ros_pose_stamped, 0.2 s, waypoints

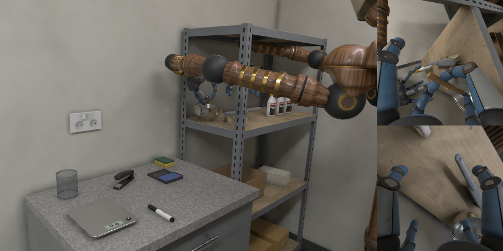R 815 -212 1251, 0 0 -100, 0 100 0, 195, tips 0 -110 179, 109 0 179, 0 109 179, -109 0 179. L 771 81 1262, -41 -73 -55, -36 68 -64, 9, tips 0 14 161, 116 0 177, 0 -14 161, -116 0 177. Camera -247 1281 1417, 70 -69 -21, -70 -72 3
right_pose: {position: {x: 0.8149, y: -0.2121, z: 1.2509}, orientation: {x: 0.000, y: -1.000, z: 0.001, w: 0.001}}
right_gripper: {position: 0.1954}
right_thumb: {thumb_x: 0.0000, thumb_y: -0.1096, thumb_z: 0.1789}
right_index: {index_x: 0.1094, index_y: 0.0000, index_z: 0.1790}
right_middle: {middle_x: 0.0000, middle_y: 0.1094, middle_z: 0.1790}
right_ring: {ring_x: -0.1094, ring_y: 0.0000, ring_z: 0.1790}
left_pose: {position: {x: 0.7712, y: 0.0810, z: 1.2620}, orientation: {x: 0.082, y: -0.875, z: 0.393, w: 0.270}}
left_gripper: {position: 0.0087}
left_thumb: {thumb_x: 0.0000, thumb_y: 0.0140, thumb_z: 0.1613}
left_index: {index_x: 0.1157, index_y: 0.0001, index_z: 0.1767}
left_middle: {middle_x: -0.0001, middle_y: -0.0143, middle_z: 0.1610}
left_ring: {ring_x: -0.1161, ring_y: 0.0000, ring_z: 0.1769}

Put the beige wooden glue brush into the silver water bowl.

right_pose: {position: {x: 0.8148, y: -0.2120, z: 1.2510}, orientation: {x: 0.000, y: -1.000, z: 0.000, w: 0.000}}
left_pose: {position: {x: 0.7722, y: 0.0713, z: 1.2371}, orientation: {x: 0.084, y: -0.874, z: 0.397, w: 0.269}}
left_gripper: {position: 0.0000}
left_thumb: {thumb_x: 0.0000, thumb_y: 0.0087, thumb_z: 0.1575}
left_middle: {middle_x: -0.0007, middle_y: -0.0044, middle_z: 0.1541}
left_ring: {ring_x: -0.1157, ring_y: 0.0000, ring_z: 0.1771}
